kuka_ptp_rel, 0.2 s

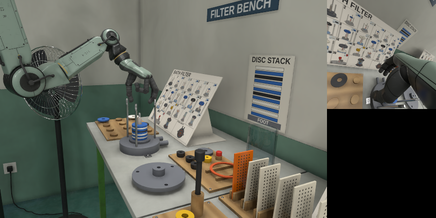R joints -53 5 114 -29 -95 44, 435 329 160, 0 -1 -100, 100 -1 0, 62, tips 19 15 149, 31 96 150, 8 97 150, -14 48 79. Torso joints 769. Base. Camera 657 -651 353, -13 97 -23, 99 13 1

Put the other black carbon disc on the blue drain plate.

PTP_REL {A1 -3.43, A2 1.94, A3 -7.64, A4 -1.24, A5 3.41, A6 5.52}
GRIP(62.2)
